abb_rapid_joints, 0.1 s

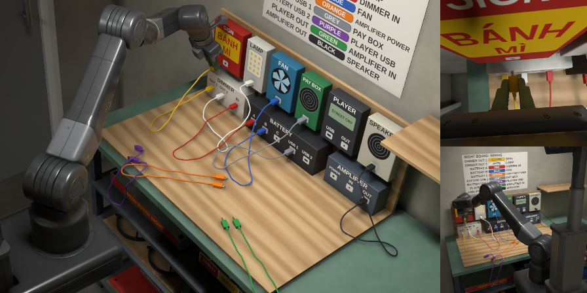R joints -30 62 42 -15 54 35, 794 296 172, 43 1 -90, 2 -100 0, 15. Torso joints 484. Base. Camera -457 -1137 1357, 53 58 -63, 77 -63 7
MoveAbsJ [-29.9,61.5,42.2,-14.8,54.1,35.3], vmax, fine, tool0;
g_MoveTo 14.9;
Set_torso [483.5];
Set_base [0.0,0.0,0.0];

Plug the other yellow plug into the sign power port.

MoveAbsJ [-29.8,61.3,42.6,-14.8,54.0,35.2], vmax, fine, tool0;
g_MoveTo 0.0;
Set_base [0.2,0.1,0.0];
